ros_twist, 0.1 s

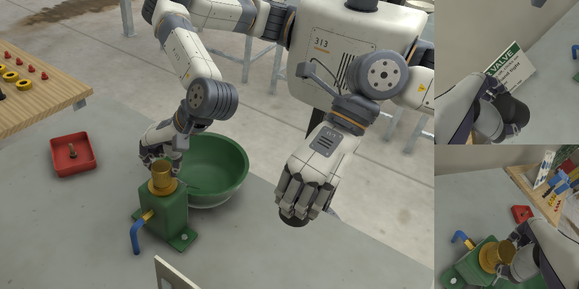R 592 -175 976, -1 1 -100, 31 -95 -1, 23, tips 14 21 124, 14 72 125, 7 45 63, -10 43 56, -22 42 51. L 566 114 1073, 0 0 -100, -99 17 0, 47, tips 15 -13 124, 21 -75 125, 4 -76 125, -12 -68 122, -28 -70 110. Base. Camera 962 214 1508, -63 -42 -65, -59 81 5

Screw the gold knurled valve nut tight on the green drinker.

right_twist: {linear: {x: 0.000, y: 0.007, z: 0.006}, angular: {x: 0.00, y: 0.01, z: -0.78}}
right_gripper: {position: 0.008}
right_thumb: {thumb_x: 0.002, thumb_y: -0.010, thumb_z: 0.000}
right_index: {index_x: -0.005, index_y: 0.010, index_z: 0.008}
right_middle: {middle_x: 0.000, middle_y: 0.000, middle_z: 0.000}
right_ring: {ring_x: 0.000, ring_y: 0.000, ring_z: 0.000}
right_little: {little_x: 0.000, little_y: 0.000, little_z: 0.000}
left_twist: {linear: {x: 0.000, y: 0.000, z: 0.000}, angular: {x: 0.00, y: 0.00, z: 0.00}}
left_gripper: {position: 0.032}
left_thumb: {thumb_x: 0.000, thumb_y: 0.000, thumb_z: 0.000}
left_index: {index_x: 0.000, index_y: 0.000, index_z: 0.000}
left_middle: {middle_x: 0.000, middle_y: 0.000, middle_z: 0.000}
left_ring: {ring_x: 0.000, ring_y: 0.000, ring_z: 0.000}
left_little: {little_x: 0.000, little_y: 0.000, little_z: 0.000}
cmd_vel: {linear: {x: 0.000, y: 0.000}, angular: {z: 0.00}}
